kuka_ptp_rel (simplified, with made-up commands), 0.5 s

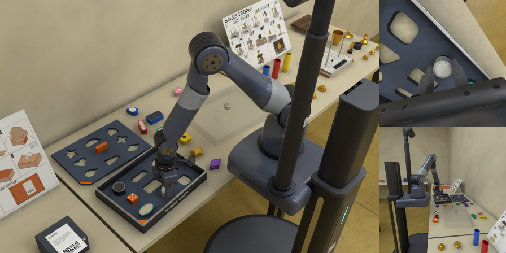R joints -59 55 98 0 27 -6, 267 352 44, 0 0 -100, -91 41 0, 34. Torso joints 556. Base. Camera -524 1036 1232, 54 -54 -65, -69 -72 2

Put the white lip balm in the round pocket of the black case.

PTP_REL {A1 0.07, A2 2.22, A3 -0.69, A4 0.02, A5 -1.53, A6 -0.09}
GRIP(0.2)
